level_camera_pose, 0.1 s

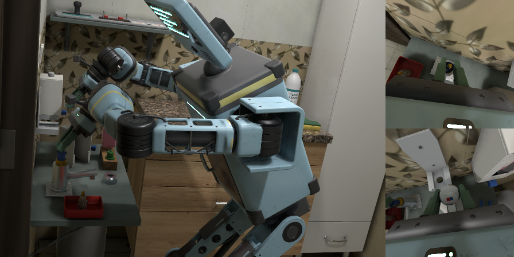R -369 457 1574, -59 79 -16, -26 0 97, 41. L -330 528 1333, -55 80 -26, -42 0 91, 17. Base. Camera 1441, 4 30 95, 99 -14 0
R408614643441579484474500597041 L417632583445580474458500591017 B500500500

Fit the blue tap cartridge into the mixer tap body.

R408614644441579484474500597031 L417636583445580474458500591000
